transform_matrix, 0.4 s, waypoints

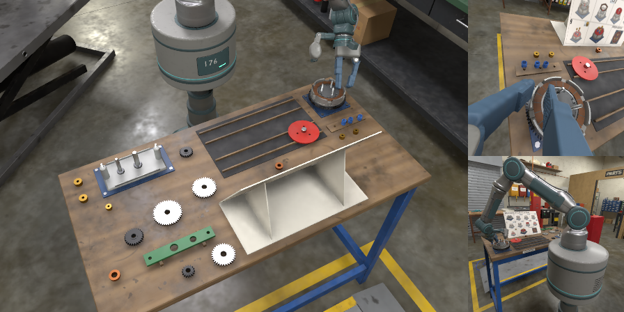R 577 294 78, 59 -42 -68, -55 -84 4, 22. Base. Camera 1384 -624 1084, -55 32 -77, 52 86 -1
matrix: 0.590 -0.547 0.594 0.577 -0.349 -0.836 -0.423 0.294 0.728 0.043 -0.684 0.078; gripper: 0.022
base: 0.000 0.000 0.000

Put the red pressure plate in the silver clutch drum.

matrix: 0.590 -0.547 0.594 0.577 -0.349 -0.836 -0.423 0.293 0.728 0.042 -0.684 0.093
